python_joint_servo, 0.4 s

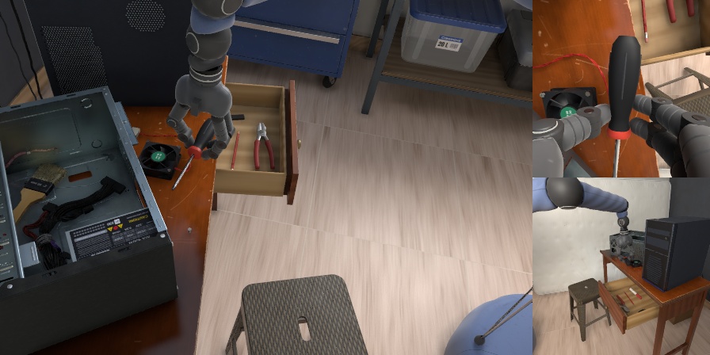R joints 118 74 -126 83 -79 4 -32, 694 -791 748, 6 -6 -100, -63 77 -9, 20, tips 0 -22 176, 15 21 178, -15 21 178. Torso joints 490. Camera 1034 -144 1470, -42 -51 -75, -82 56 8
arm.servo_j([2.055, 1.289, -2.191, 1.447, -1.379, 0.074, -0.555])
arm.gripper.move(0.020)
arm.move_thumb(0.000, -0.022, 0.176)
arm.move_index(0.015, 0.021, 0.178)
arm.move_middle(-0.015, 0.021, 0.178)
torso.move(0.490)

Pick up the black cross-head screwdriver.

arm.servo_j([2.060, 1.296, -2.198, 1.420, -1.403, 0.058, -0.288])
arm.gripper.move(0.005)
arm.move_thumb(0.000, -0.002, 0.168)
arm.move_index(0.015, 0.005, 0.172)
arm.move_middle(-0.015, 0.005, 0.172)
